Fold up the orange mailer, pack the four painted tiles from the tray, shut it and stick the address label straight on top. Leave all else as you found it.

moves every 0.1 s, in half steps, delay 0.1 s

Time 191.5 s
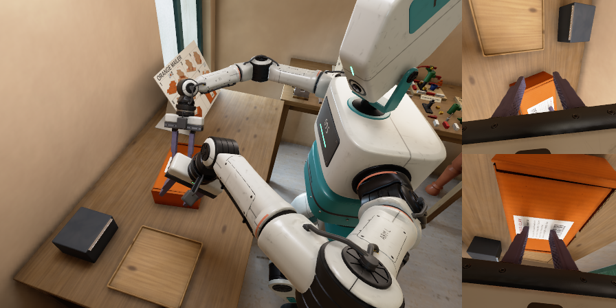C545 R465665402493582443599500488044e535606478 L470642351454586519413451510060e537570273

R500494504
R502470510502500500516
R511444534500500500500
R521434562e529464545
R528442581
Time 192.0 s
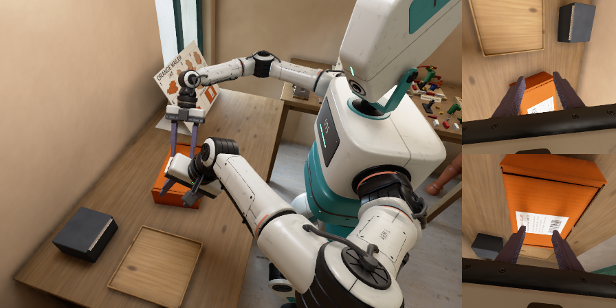C545 R467657407493582443599500488060e536603481 L470642351454587519413451510060e537570273

R530452589
R530464591
R532470593
R534476595
R532482595
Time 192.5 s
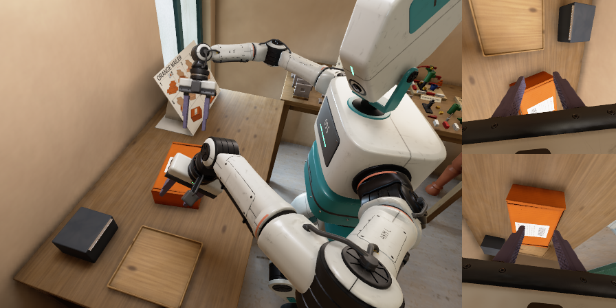C545 R476645432493582443599500488060e549598496 L470642351454587519413451510060e537570273

R526488577
R517494552
R509498526
R502500508
hold
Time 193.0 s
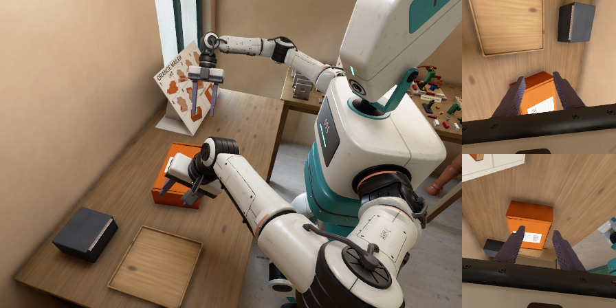C545 R481643448493582443599500488060e558598503 L470642351454587519413451510060e537570273

hold
R500500500
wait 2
R504496500 L502500500
hold
R502498500 L500498500
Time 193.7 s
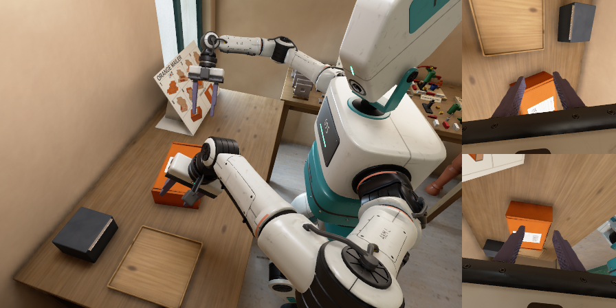C545 R481642448493582443599500488060e558598504 L470642351454587519413451510060e537570273

hold
L500500500
hold
hold
hold
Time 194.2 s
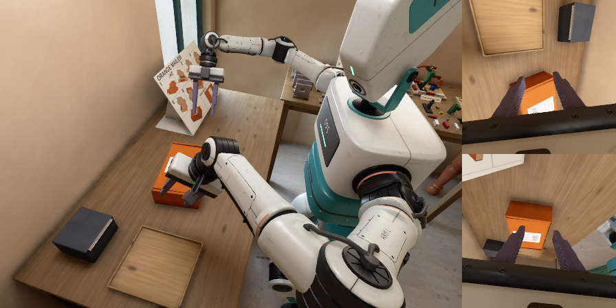C545 R481642448493582443599500488060e558598504 L470642351454587519413451510060e537570273

hold
hold
hold
